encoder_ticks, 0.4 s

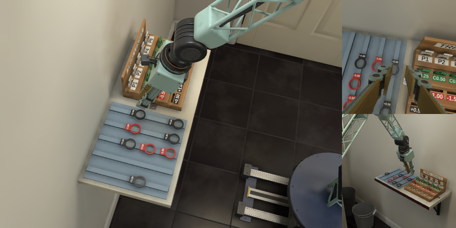R joints -8 44 96 -4 19 10, 962 130 92, 35 3 -94, 4 -100 -2, 34. Torso joints 170. Base. Camera 784 750 1146, 7 -48 -87, -97 -24 6
1953,2551,3139,2007,2268,2157,34,170,0,0,2048

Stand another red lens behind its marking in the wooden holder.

1921,2665,2878,2043,2594,2170,34,170,0,0,2048
